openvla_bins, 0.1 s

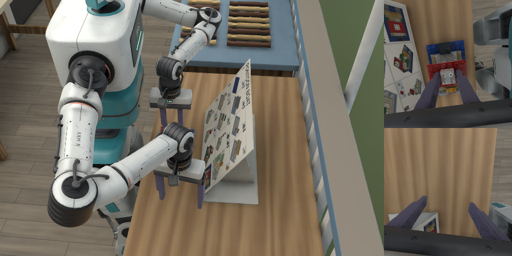R -31 204 1136, 1 70 71, -96 -18 20, 103. L -64 6 1339, 1 70 71, -100 -5 7, 39. Base. Camera 1067, -1 -70 -71

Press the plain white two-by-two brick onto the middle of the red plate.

128 128 128 128 128 128 205 128 124 124 128 128 128 91 128 128 128
